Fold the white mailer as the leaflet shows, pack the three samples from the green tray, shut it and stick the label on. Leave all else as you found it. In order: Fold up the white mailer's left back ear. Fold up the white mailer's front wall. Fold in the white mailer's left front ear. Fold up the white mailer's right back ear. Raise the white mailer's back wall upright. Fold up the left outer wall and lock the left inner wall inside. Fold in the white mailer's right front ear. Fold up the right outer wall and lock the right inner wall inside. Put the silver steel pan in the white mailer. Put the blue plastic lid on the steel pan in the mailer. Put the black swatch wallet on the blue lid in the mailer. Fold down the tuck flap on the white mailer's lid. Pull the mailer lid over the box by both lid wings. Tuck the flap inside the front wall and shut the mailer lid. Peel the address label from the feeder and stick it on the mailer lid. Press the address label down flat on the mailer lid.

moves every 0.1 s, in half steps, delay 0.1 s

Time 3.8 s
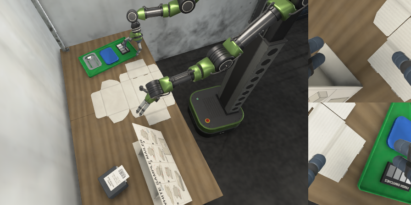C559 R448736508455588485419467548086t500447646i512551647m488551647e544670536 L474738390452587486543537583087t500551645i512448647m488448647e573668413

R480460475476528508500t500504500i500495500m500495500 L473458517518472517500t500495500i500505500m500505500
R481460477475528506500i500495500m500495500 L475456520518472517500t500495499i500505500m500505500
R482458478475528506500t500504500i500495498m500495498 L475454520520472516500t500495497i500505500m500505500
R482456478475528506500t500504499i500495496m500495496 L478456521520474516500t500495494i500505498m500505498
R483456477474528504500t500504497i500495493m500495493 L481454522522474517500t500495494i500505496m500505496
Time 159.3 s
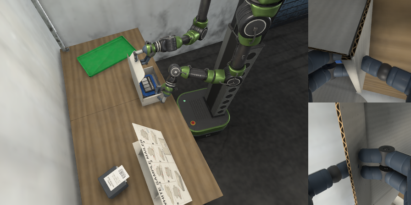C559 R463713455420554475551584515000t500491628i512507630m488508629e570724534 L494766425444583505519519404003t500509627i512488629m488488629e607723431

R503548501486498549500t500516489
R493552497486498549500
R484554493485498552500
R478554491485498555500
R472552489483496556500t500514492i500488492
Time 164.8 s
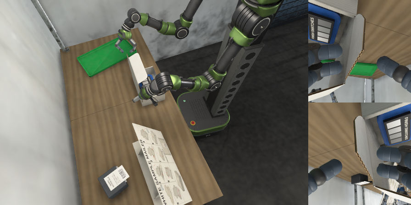C559 R445725489501585447600499500040t500471629i512528631m488527630e538716533 L473725402469585543419501441040t500529630i512472631m488472631e573719420

hold
hold
L501500502
hold
R504500500
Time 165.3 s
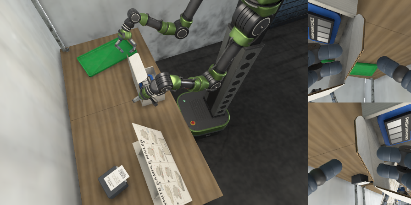C559 R444725489501585447600499500040t500471629i512528631m488527630e538716533 L473725402469585543419501441040t500529630i512472631m488472631e573719420

hold
hold
hold
R503516489t500502500i500498500m500498500 L497518511t500499500i500501500
R505534478t500503499i500497499 L492536521t500496498i500503499m500503499
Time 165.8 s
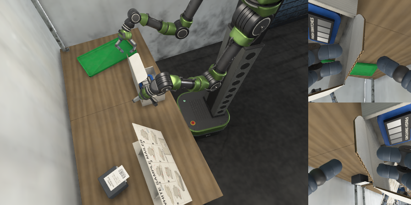C559 R445725489500585447600500500039t500471629i512527631m488527630e538716533 L473725402469585543419501441040t500529630i512472631m488472631e573719420

R506550468t500503500i500497500m500497500 L489552528t500496500i500504500m500504500
R507552465t500503499i500497499m500497499 L488554529t500495498i500504499m500504499
R506540475t500509497i500493498m500493498 L492540521t500490495i500508497m500508497
R506522487500502500500t500504501i500495500m500495500 L498522515500498500500t500496500i500505500m500505500
R504508495500504500500t500503502i500496501m500496501 L503506508500496500500t500497502i500504501m500504501
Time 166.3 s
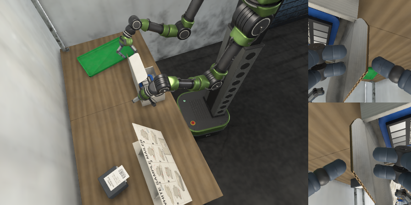C559 R445734483501585447600499500027t500478627i512522629m488522629e541717532 L471734406470585543419501441025t500521626i512479629m488478629e576720422

R504500500t500502502i500497501m500497501 L505500504t500501502i500500501m500500501
R506498501500504500500t500504501i500496501m500496501 L506498501500496500500t500493497i500505498m500505498
R506498501500504500500t500503498i500498499m500498499 L506498501500496500500t500496501i500505501m500504501
R506500501500506500500t500509495i500493497m500493497 L506500501500494500500i500504501m500504501
R506500501t500505500i500495500m500495500 Lt500498502i500503501m500503501
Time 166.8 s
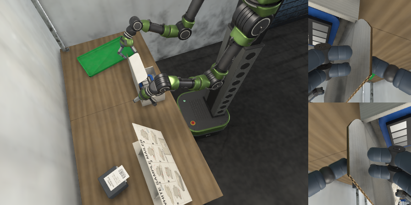C559 R446735483499585447600499497018t500482628i512517630m488517630e542718531 L471735407469585542421501439015t500516628i512484630m488483630e577721423

R507498503500504500500t500503502 L506500501500496500500t500496501i500505500m500505500
R507498503500504500500t500501503i500497502m500497502 L507498503500496500500t500495500i500505500m500505500
R506498501500504500500t500503501i500496501m500496501 L507498503500496500500t500495500i500505500m500505500
R506498501498504501500t500505500i500495500m500495500 L505498504501496502500t500501500i500505500m500505500
Rt500501500i500495500m500499500 Lt500501500i500505500m500501500
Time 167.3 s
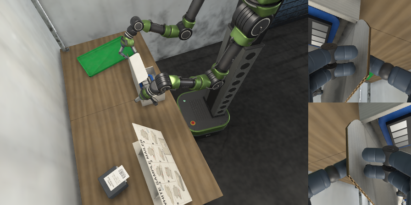C559 R447735483498585447600499494006t500487630i512511631m488511631e544718532 L472735407467585541423501436005t500512630i512490631m488489631e578721424

R507500500499506498500t500499500i500495500 L505498504500494500500i500505500m500499500
R522500498497530492500t500504498i500498499m500496498 L517498515506470494500t500494497i500502498m500503498
R543500494496556486500t500512492i500494495m500491495 L532500529512444490500t500487492i500506495m500509495
R556500488491578478500t500518487i500490492m500486492 L538500542520422487500t500486490i500507494m500511494
R558498480487588472500t500518486i500490492m500485491 L538498549525412487500t500487491i500507496m500512494
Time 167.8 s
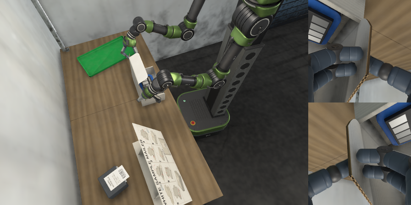C559 R450735483492584447597494477000t500490628i512505629m488509630e547720532 L474735410463585538436506424000t500510628i512496628m488491630e581722425

R551496473483592473500t500516489i500489494 L526496552529408489500t500487491i500509495m500512494
R541498467481594477500i500489494m500489494 L515498550531406493500t500486490i500510494m500511493
R533498463478596481500t500514491i500488493 L504498547528404496500
R529500463478592488500 L500500545525408503500t500486491i500511493m500511493
R535510476476566508500 L513508539514432519500i500512493
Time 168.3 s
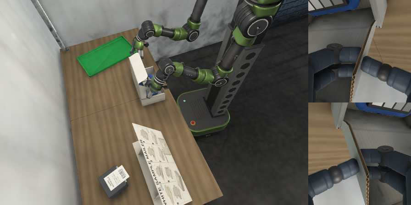C559 R458735478473581448563474427000t500492627i512506629m488506630e555721530 L478735419447581526493526404000t500508626i512495628m488494629e586723430

R541520493478536528500 L530520529502462537500
R549528507479514546500i500487491m500489493 L544528522490486549500
R551534513479504553500 L549534519486498556500
R548540512480500558500 L547538518482502558500
R544544510480498558500 L543542516482502558500t500487492i500513491
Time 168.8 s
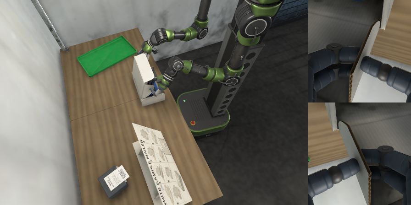C559 R465739477445563446551474418000t500492627i512506629m488507630e571724537 L483739423424564511507526404000t500508626i512495629m488493630e604724432

R541548509480498558500t500513492i500486490m500488492 L538546516482502558500
R538552507480498558500 L536550515483502560500
R535556507480498558500 L533554515483504560500
R533556503480496555500t500510495i500490493m500491494 L528554515483504556500
R526544500487494539500t500503498i500496498m500496498 L522542512488506541500
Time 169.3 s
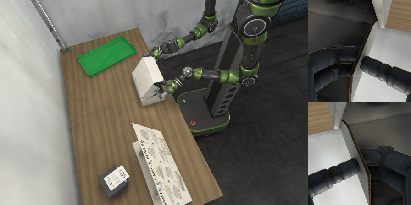C559 R471746480425530441558486420000t500492626i512506629m488507630e590722551 L489747425405530504500514401000t500508626i512495628m488493630e626720428

Rt500499500i500501500m500501500
R509512499496496509500t500498500 Lt500487493i500514490m500512492
Rt500500499
R504502500t500499500i500501500m500502500
Rt500498500i500503500m500503500
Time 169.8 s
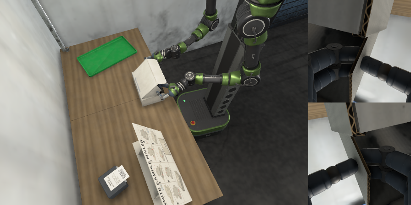C559 R474750480424517438562490422001t500490627i512507629m488508631e592721554 L491751426402517505496509401000t500509627i512495629m488494630e629719426

Rt500497500
hold
hold
Rt500496500i500504500m500505500 L501498502500500500500
Rt500495502i500505501
R501498502t500494502 Lt500488493i500514488m500512491
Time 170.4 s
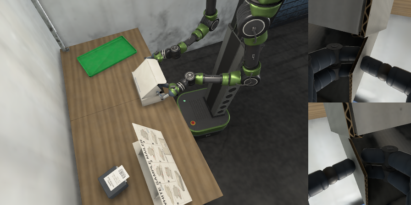C559 R474751480424517438562490422008t500486627i512511629m488512631e592721554 L492751426402517505496509401000t500509627i512495629m488494630e629719426

Rt500499502i500503501
R507496507t500499501i500503500m500503500
R538486538i500503500m500502500 L501500502
R570474574
R585460609 Lt500488495i500515488
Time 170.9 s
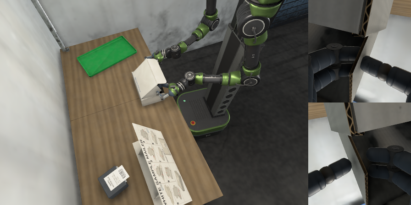C559 R475750481424517438562490422018t500482629i512516630m488517631e594720556 L491751426402517505497509400000t500509627i512495629m488494630e629719426

R577448622496502498500t500497500i500503500m500502499
R551442589479512485500m500502500
R527442540461522468500m500502500
R509444499443532451500t500497500i500503500m500503500
R501444478429538436500
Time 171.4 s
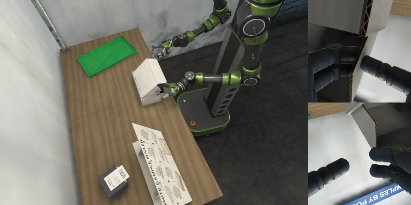C559 R488741499422517440557480420023t500479629i512520630m488519630e613712564 L492751427402517505497509400000t500508628i512495629m488493630e629719426

R500442469418542426500t500497500i500504500m500504500
R500440467415544421500
R498438466414544419500t500497500i500504500m500504500
R497440469415544421500t500497500
R498446463421542427500t500496500i500503500m500504500 Li500515486m500513490
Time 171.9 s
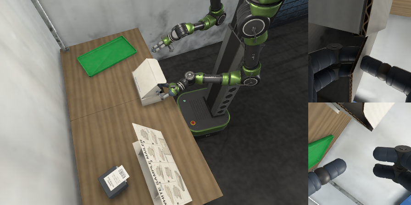C559 R487729496416527453510423437031t500475629i512524630m488523631e603716561 L492751427402517505497509400000t500508628i512495629m488493630e629719426

R504458446433534438500
R514474420450526454500t500497500i500502500m500503500
R525490392470516471500i500502500
R535502367t500498500i500503500m500502500
R541508351494502494500i500502500 Lt500489495i500516486
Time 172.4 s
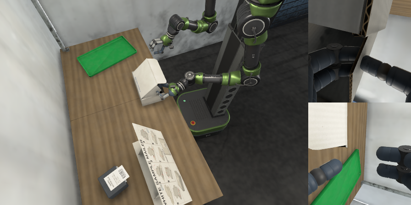C559 R488722484419541457466409477040t500471629i512527631m488528631e588722550 L492751426402517505497509400000t500508628i512495629m488493630e629719426

R544512347t500498500i500502500m500502500
R542516356
R536516381t500499500
R525510423
R513504461
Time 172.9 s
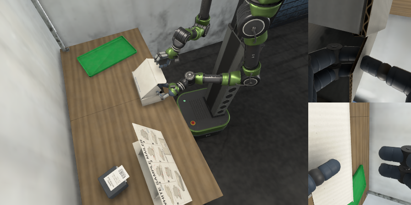C559 R496725455420542458463409480044t500469629i512530631m488530631e575724541 L491751426402517505497509400000t500508628i512495629m488493630e629719426

hold
hold
hold
R502510485 L501498502t500491497i500514490m500511492
R502522470 Lt500496499i500507496m500505497
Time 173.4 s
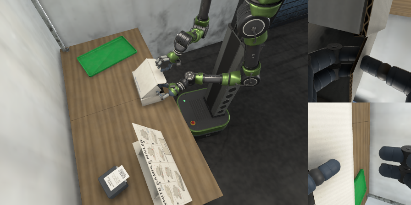C559 R498725450420542457463409480044t500469629i512530631m488530631e573724538 L491751426402517505497509400000t500508628i512495629m488493630e629719426

R502532461 Lt500501500i500499500m500499500
R499532465 L503498501
R498524475 Lt500502499i500499499m500499499
R500514488 Lt500503500i500498499m500498499
Lt500507500i500493499m500493499
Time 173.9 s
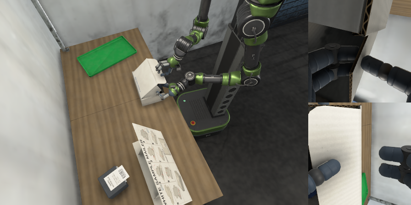C559 R497730444420542457463409480044t500469629i512530631m488530631e572724535 L492751426402517505496510401001t500510628i512492630m488491631e630719426

Lt500508501i500491500m500492499
Lt500504501i500493501m500494500
Rt500499501 L509496499t500503502i500495502m500496501
L545490493t500501501
L583486478
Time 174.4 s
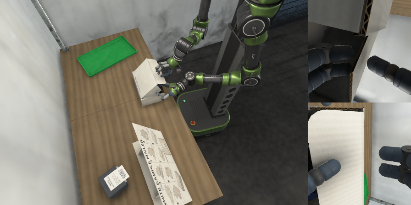C559 R497731444420542457463409480044t500469629i512530631m488530631e572724535 L492751426402517505496509401016t500517629i512484630m488484630e630719426

L600486444m500499500
L590492418502500499500
L551500423508502490500
L509506447516506480500
Rt500499500 L476506473522510475500
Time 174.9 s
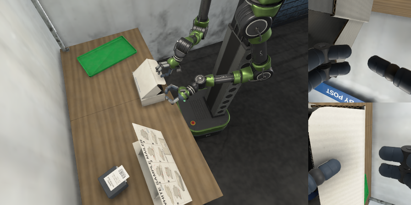C559 R498731443420542457463409480044t500469630i512530631m488530631e572724535 L507749416402519506496511401019t500518629i512482631m488482631e645712433

L458504482526512470500i500501500m500501500
L451504486526514467500
L450506489530516465500
Rt500499500 L447510491532518461500t500499500
L437512490537520453500
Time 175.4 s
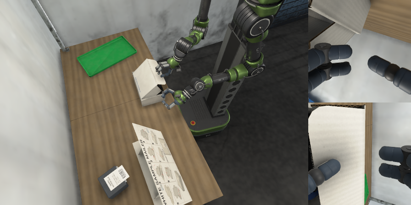C559 R497731444420542457463409480044t500469630i512530631m488530631e572724535 L500751410408536516494528404018t500518629i512483631m488483630e635716442

L429514488543524447500i500501500
L423514487547526442500m500501500
L421514483548526441500t500499500
L422512481548524441500t500497499i500502499m500502500
L423512480547524440500t500499500i500501500m500501500
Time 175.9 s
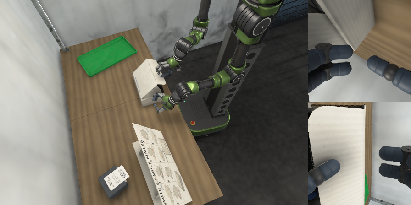C559 R497731444420542457463409480045t500468629i512530631m488530631e572724535 L487756408428556541496556417016t500517629i512484631m488484630e606724435

L422512478547524440500
L424514484544522442500
L423518498541520448500
L427524522533516458500m500501500
L430534558521510470500
